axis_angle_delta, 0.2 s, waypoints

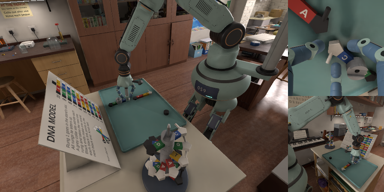R 414 -289 28, 5 -2 -100, 100 0 5, 39, tips 0 -28 147, 24 14 147, -24 14 147. Base. Camera 754 290 520, -51 -62 -60, -75 66 -5

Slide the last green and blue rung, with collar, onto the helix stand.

position: -0.1 0.1 -0.8; rotation: -0.14 0.14 0.98 0.1; gripper: 3.9; index: 0.0 0.0 0.0; middle: 0.0 0.0 0.0
base: 0.0 0.0 0.0
